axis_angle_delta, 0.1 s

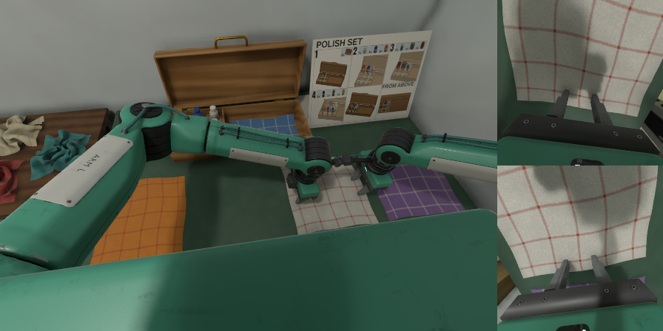R 381 -408 794, 0 -1 -100, 100 -1 0, 44. L 381 -204 793, 0 1 -100, -100 0 0, 44. Base. Head -8 58. Camera 121 -12 1415, 52 -7 -85, -14 -99 0

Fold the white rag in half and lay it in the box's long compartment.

right position: 0.0 0.0 -0.3; rotation: 0.95 0.30 0.00 0.1; gripper: 3.4
left position: 0.0 0.0 -0.3; rotation: 0.55 0.83 0.12 0.1; gripper: 3.4
base: 0.0 0.0 0.0
head: -0.1 0.0
